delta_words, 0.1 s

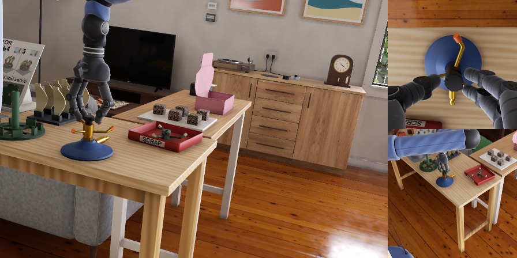R -280 310 1153, -1 100 0, -93 0 37, 37, tips 0 -31 176, 15 28 178, -15 29 178. Base. Camera 431, 3 26 96, 99 -12 0

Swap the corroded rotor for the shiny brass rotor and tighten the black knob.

R down 1 away 1 ccw 23 open 1t500500500i500500500m500500500 B500500500
